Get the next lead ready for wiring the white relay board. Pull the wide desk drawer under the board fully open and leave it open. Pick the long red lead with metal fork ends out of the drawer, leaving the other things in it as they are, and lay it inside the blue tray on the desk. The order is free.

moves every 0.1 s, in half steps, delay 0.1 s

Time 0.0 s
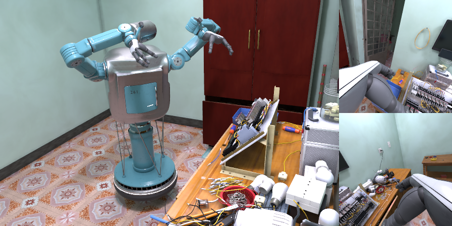C523 R476573591578559479471505405096t515488623i521606624m504606625e382565600 L563577630512563423404489475096t515512623i521394624m504394625e563561724

hold
Lm500502500
Li498500500m500519499
Li496500500m500544485
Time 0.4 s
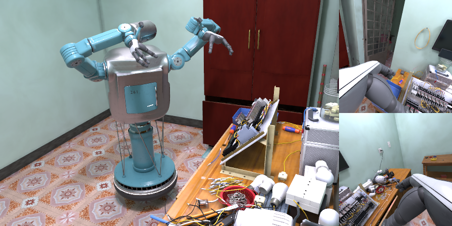C523 R476573591578559479471505405096t515488623i521606624m504606625e382565600 L563577630512563423404489475096t515512623i521394624m504399625e563561724

Li495500500m501555462
Lm502542456
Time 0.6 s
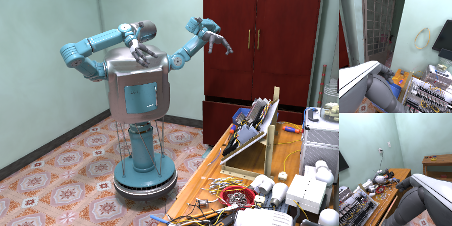C523 R476573591578559479471505405096t515488623i521606624m504606625e382565600 L563577630512563423404489475081t515512623i518394624m504438610e563561724

Li498500500m502518468
hold
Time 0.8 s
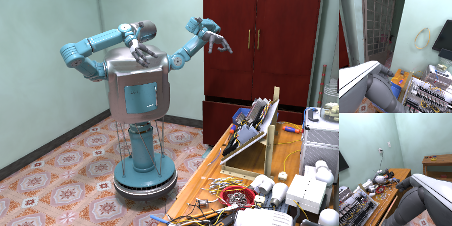C523 R476573591578559479471505405096t515488623i521606624m504606625e382565600 L563577630512563423404489475072t515512623i516396624m506456582e563561724

L500500500m500501493
hold
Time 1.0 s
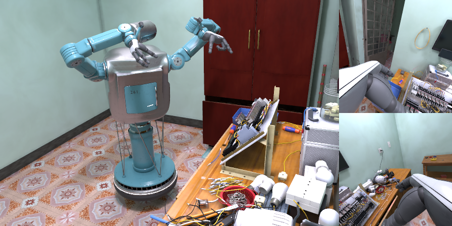C523 R476573591578559479471505405096t515488623i521606624m504606625e382565600 L563577630512563423404489475072t515512623i516395624m506456577e563561724

L499504503501496502500
L498512505504492505500
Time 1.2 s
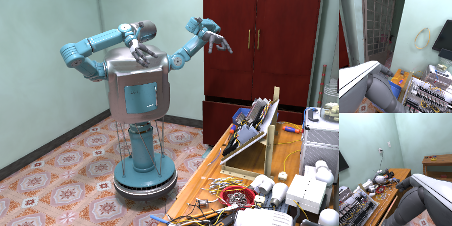C523 R476573591578559479471505404096t515488623i521606624m504606625e382565600 L563577630513563424404488474072t515512623i516395624m506457575e562561724

L495526509508484512500
L495538513512476516500
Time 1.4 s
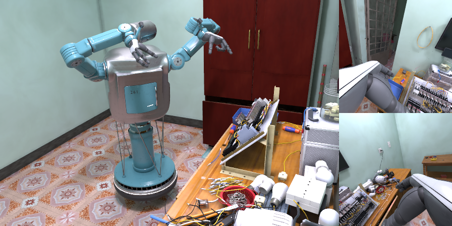C523 R476573591578559479471505404096t515488623i521606624m504606625e382565600 L563579631515566426406486469072t515512623i516395624m506457575e561559723

L495556518515468522500
L497574521517462525500
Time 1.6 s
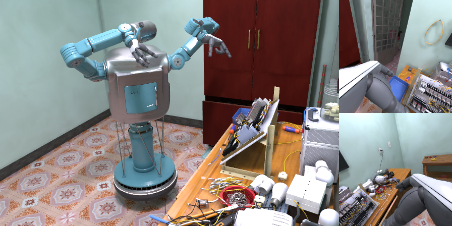C523 R476573591578559479471505404096t515488623i521606624m504606625e382565600 L562585633518571431412481458072t515512623i516395624m506457575e560556720

L504590527517458530500
L514596533513456531500
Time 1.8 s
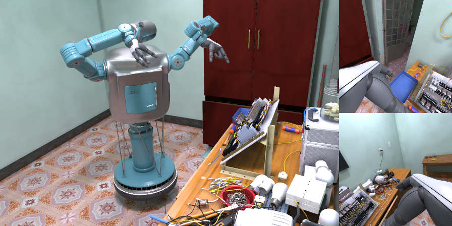C523 R476573591578559479471505405096t515488623i521606624m504606625e382565600 L562592635520575437419477447072t515512623i516395624m506457575e559554719

L526598539509456531500
L533598544504458531500
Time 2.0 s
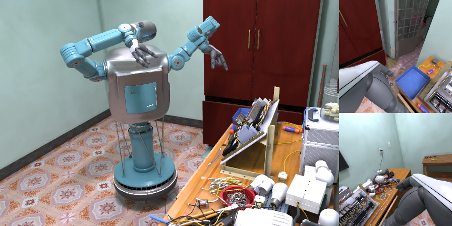C523 R476573591578559479471505404096t515488623i521606624m504606625e382565600 L565605641520581444435469431072t515512623i516395624m506457575e562557716

L534598541501460533500
L530596534497460535500
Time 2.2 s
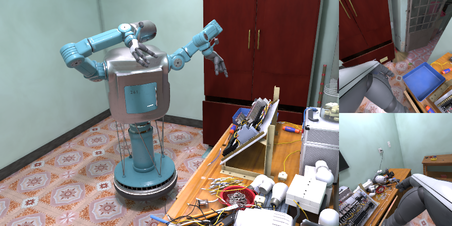C523 R476573591578559479471505404096t515488623i521606624m504606625e382565600 L569616645518583447451462422072t515512623i516395624m506457575e567565718

L522594523494458538500e529560517
L512590510493456541500e520548508
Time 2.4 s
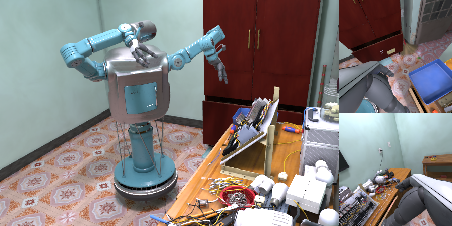C523 R476573591578559479471505404096t515488623i521606624m504606625e382565600 L571626648514584448469454417072t515512623i516395624m506457575e571572720

L504582494494454543500
L500580478493454544500
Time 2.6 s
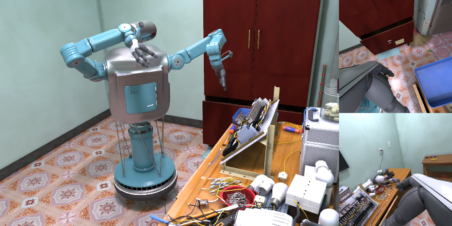C523 R476573591578559479471505404096t515488623i521606624m504606625e382566600 L571635648510585448491449415072t515512623i516395624m506457575e573577719

L493572468489456546500
L481562465486458545500
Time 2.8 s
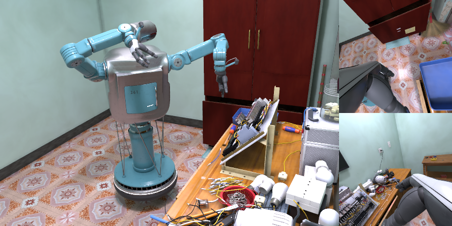C523 R476573591578559479471505404096t515488623i521606624m504606625e382565600 L571643644504584446514446417072t515512623i516395624m506457575e576584718

L475548468482458545500
L472534474476458543500
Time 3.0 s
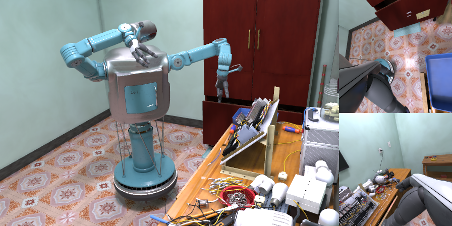C523 R476573591578559479471505404096t515488623i521606624m504606625e382565600 L568649641499581442536446424072t515512623i516395624m506457575e577590718

L468524476473458540500
L463526474470458539500
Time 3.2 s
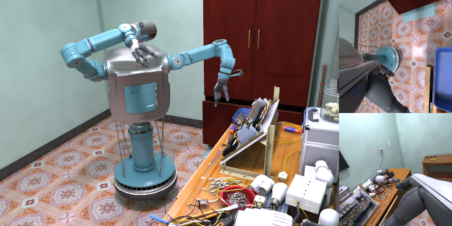C523 R476573591578559479471505404096t515488623i521606624m504606625e382565600 L564651638497575434555446436072t515512623i516395624m506457575e576588721

L459530467470458539500
L456530459471460541500
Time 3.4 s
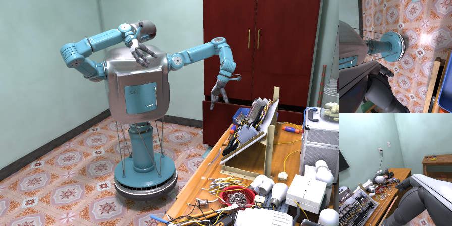C523 R476573591578559479471505404096t515488623i521606624m504606625e382565600 L561654635498569428568448448072t515512623i516395624m506457575e575587722

L450530449471460541500
L445532438473458540500
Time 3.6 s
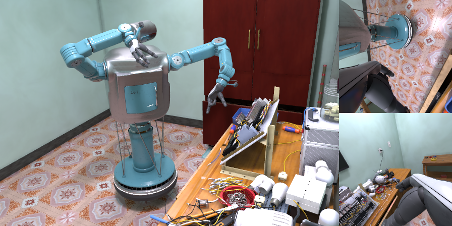C523 R476573591578559479471505404096t515488623i521606624m504606625e382565600 L555657628500559419585457469072t515512623i516395624m506457575e576590723

L441532429476456541500
L438532424476458543500
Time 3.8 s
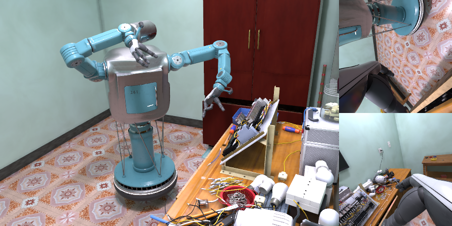C523 R476573591578559479471505404096t515488623i521606624m504606625e382565600 L551660623504554416592465482072t515512623i516395624m506457575e576593722

L438530419477458545500
L439530416478460546500
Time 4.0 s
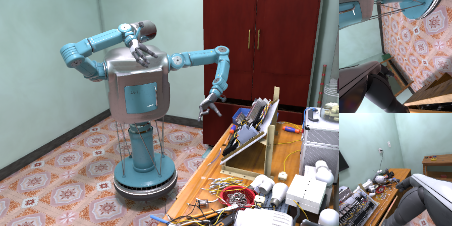C523 R476573591578559479471505405096t515488623i521606624m504606625e382565600 L543664612511547412599484504072t515512623i516395624m506457575e579606716

L444524409483462546500
L451516401488466548500
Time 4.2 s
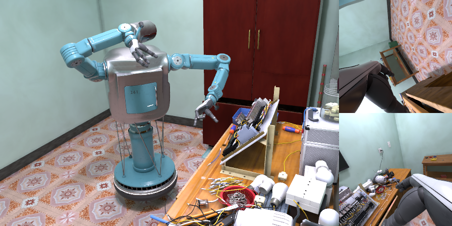C523 R476573591578559479471505405096t515488623i521606624m504606625e382565600 L538667603516544411598502519072t515512623i516395624m506457575e578618710

L457502394495470549500
L466494394504476549500
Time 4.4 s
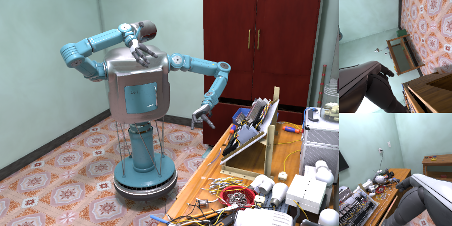C523 R476573591578559479471505405096t515488623i521606624m504606625e382565600 L533668592518545413593520529072t515512623i516395624m506457575e577627702

L469486392512476547500
L468484395517470548500
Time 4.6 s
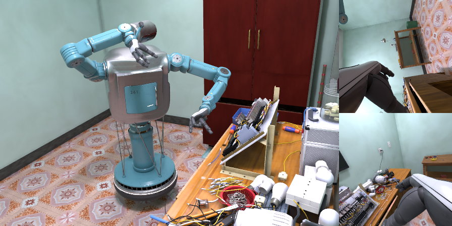C523 R476573591578559479471505405096t515488623i521606624m504606625e382565600 L530667581516552416586535538072t515512623i516395624m506457575e575630691

L469486401519462542500
L469496415520454537500
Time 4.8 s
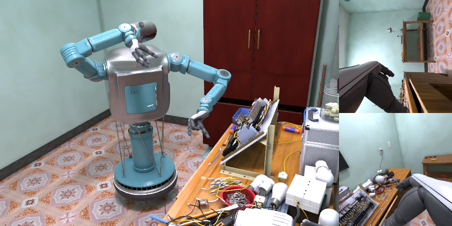C523 R476573591578559479471505405096t515488623i521606624m504606625e382565600 L527666570518560422573545552072t515512623i516394624m506457575e573630679

L474506428523448529500
L478516437524444522500
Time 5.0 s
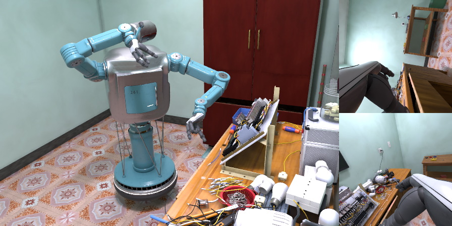C523 R476573591578559479471505405096t515488623i521606624m504606625e382565600 L524668563525569432556547568072t515512623i516394624m506457575e568631669

L483522444524442517500
L489524450523442515500
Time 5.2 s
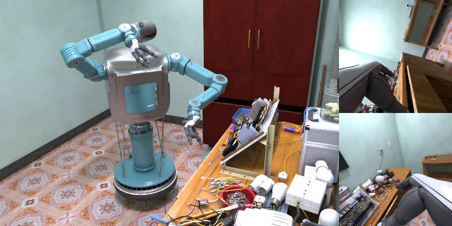C523 R476573591578559479471505405096t515488623i521606624m504606625e382565600 L523670557533577445538543582072t515512623i516394624m506457575e562633660

L492526457522444514500
L496524464519446511500
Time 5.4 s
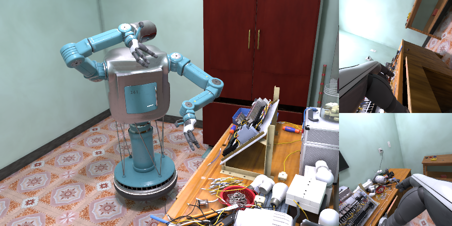C523 R476573591578559479471505405096t515488623i521606624m504606625e382565600 L522674553538583459518537591072t515512623i516394624m506457575e554635652

L498522474517452507500
L502516481513460505500
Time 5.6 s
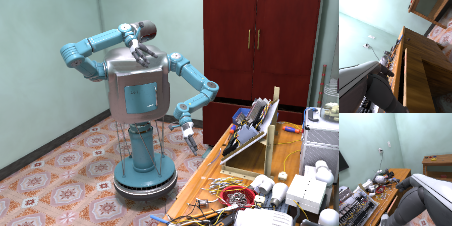C523 R476573591578559479471505405096t515488623i521606624m504606625e382565600 L522677551542586472500531595072t515512623i516394624m506457575e547636646

L505512487511470504500
L505508491506480504500e472494478
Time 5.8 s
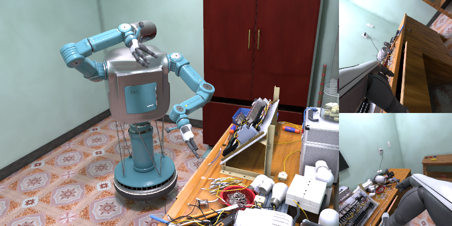C523 R476573591578559479471505405096t515488623i521606624m504606625e382565600 L523678549544588480488527595072t515512623i516394624m506457575e541636642

L503504496503490501500
L502502499500496500500
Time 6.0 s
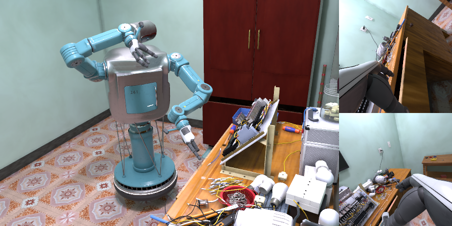C523 R476573591578559479471505405096t515488623i521606624m504606625e382565600 L523679549544588483484526595072t515512623i516394624m506457575e540636641

hold
L500500500500500500500
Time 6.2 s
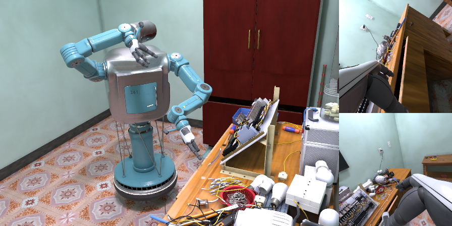C523 R476573591578559479471505404096t515488623i521606624m504606625e382565600 L523679549544588484483526595072t515512623i516394624m506457575e540636641

hold
L503508496
L511522490
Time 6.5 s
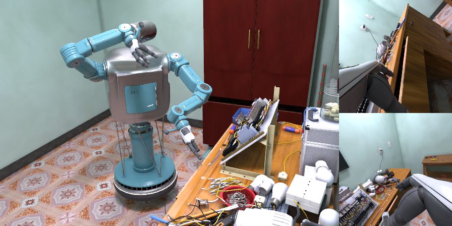C523 R476573591578559479471505404096t515488623i521606624m504606625e382565600 L524679549544588484483526595072t515512623i516394624m506457575e539636641

L517532489
L519534488
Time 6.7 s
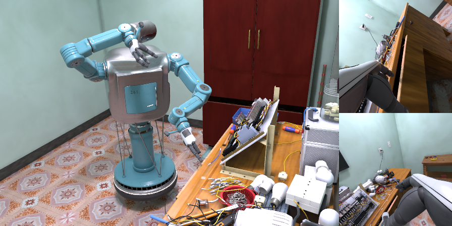C523 R476573591578559479471505405096t515488623i521606624m504606625e382565600 L525683548544588484483526595072t515512623i516394624m506457575e538637641

L518530487
L517526489
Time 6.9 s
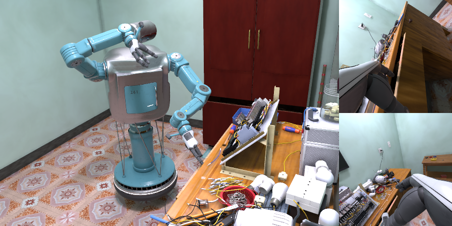C523 R476573591578559479471505405096t515488623i521606624m504606625e382565600 L527686546544588483484526595071t515512623i517396625m506457575e537638641

L520524490i498498499
L516522492
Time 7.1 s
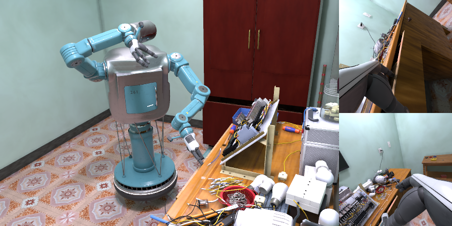C523 R476573591578559479471505405096t515488623i521606624m504606625e382565600 L529689545544588484483526595071t515512623i516395624m506457575e537639641

L506518495i499498499
L496514502
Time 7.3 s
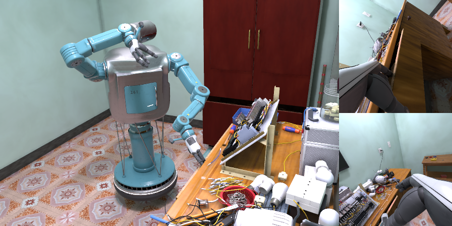C523 R476573591578559479471505405096t515488623i521606624m504606625e382565600 L530691545544588484483526595072t515512623i515395624m506457575e536639641

L482510509502500504500
L471506514504500509500
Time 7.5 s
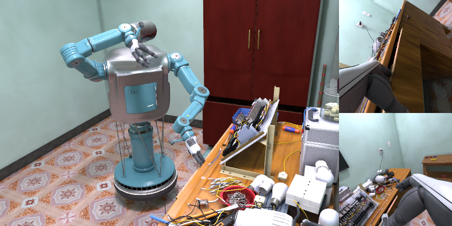C523 R476573591578559479471505404096t515488623i521606624m504606625e382565600 L529691545544588484483526595073t515512623i515393623m506457575e536639641

L457502521507502514500i501502501
L443502528509502513500i503505503e501502502
